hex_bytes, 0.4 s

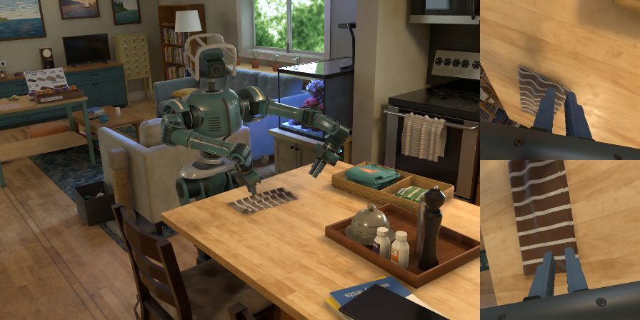R 13 747 1739, 18 89 41, 55 26 -80, 15. L 281 754 1913, -54 83 -10, 54 26 -80, 15. Base. Camera 843, -2 33 94, 100 5 0

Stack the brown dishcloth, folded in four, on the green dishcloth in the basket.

89C75B8647F17045F6B4E7AF7E984C8718A0A7BB61800800800
